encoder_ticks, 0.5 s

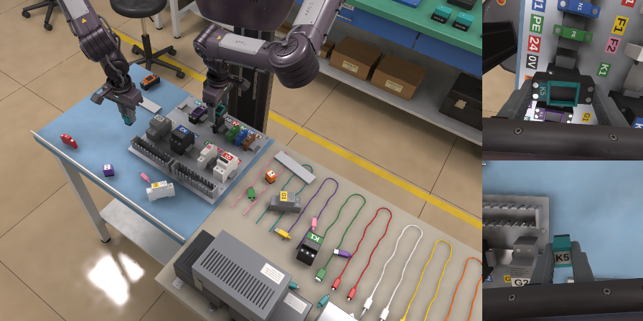R joints 87 70 -123 120 -57 -19 -33, 326 -291 900, 1 1 -100, -21 -98 -1, 20. L joints 77 -3 -117 113 -71 -22 103, 211 -31 900, 0 0 -100, 98 -21 0, 71. Torso joints 848. Base. Camera 1059 250 1813, -59 -14 -80, -28 96 4
3034,2846,646,3418,1394,1836,1672,20,2929,2019,720,3336,1243,1798,3218,71,848,0,0,2048

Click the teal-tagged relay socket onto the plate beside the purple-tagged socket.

3034,2831,649,3416,1388,1837,1687,0,2932,2034,718,3344,1250,1796,3208,61,848,-35,-89,1979
